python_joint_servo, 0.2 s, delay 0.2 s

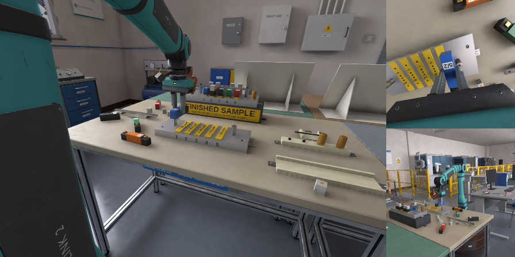R joints -12 -2 108 0 74 16, 620 117 901, 0 0 -100, 7 100 0, 23. Base. Camera 24 -192 1107, 85 35 -39, 38 -92 1
arm.servo_j([-0.206, -0.026, 1.879, 0.003, 1.286, 0.279])
arm.gripper.move(0.023)
base.move(0.000, 0.000, 0.000)

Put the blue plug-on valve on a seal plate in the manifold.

arm.servo_j([-0.174, -0.014, 1.913, -0.006, 1.244, 0.175])
arm.gripper.move(0.001)
